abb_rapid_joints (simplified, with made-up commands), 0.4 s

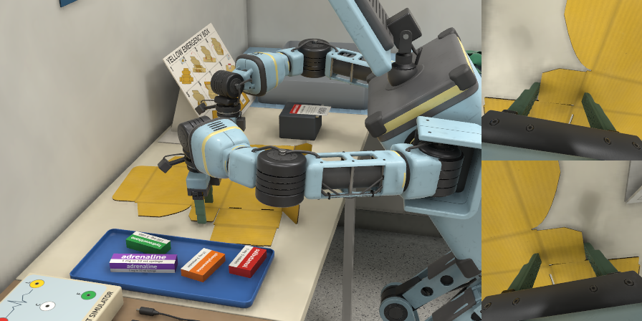R joints 130 30 -97 82 -80 83 -129, 596 -151 870, 0 10 -99, 0 -99 -10, 77. L joints 130 30 -97 81 -79 83 -129, 599 150 870, -1 -12 -99, 1 -99 12, 75. Torso joints 318. Base. Camera 224 1590 1690, 17 -89 -42, -98 -17 -4
T_ROB_R: MoveAbsJ [130.0,30.0,-96.6,81.7,-79.7,83.3,-128.9], v10, fine, tool0;
T_ROB_R: g_MoveTo 77.1;
T_ROB_L: MoveAbsJ [129.9,29.7,-96.6,80.6,-79.0,83.1,-129.3], v10, fine, tool0;
T_ROB_L: g_MoveTo 75.5;
Set_torso [317.9];
Set_base [0.0,0.0,0.0];

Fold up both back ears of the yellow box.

T_ROB_R: MoveAbsJ [128.5,34.6,-88.4,82.1,-71.3,79.3,-133.2], v150, fine, tool0;
T_ROB_R: g_MoveTo 51.7;
T_ROB_L: MoveAbsJ [128.6,33.8,-88.6,80.5,-70.8,79.7,-133.5], v150, fine, tool0;
T_ROB_L: g_MoveTo 51.8;
Set_base [-0.1,0.2,0.0];
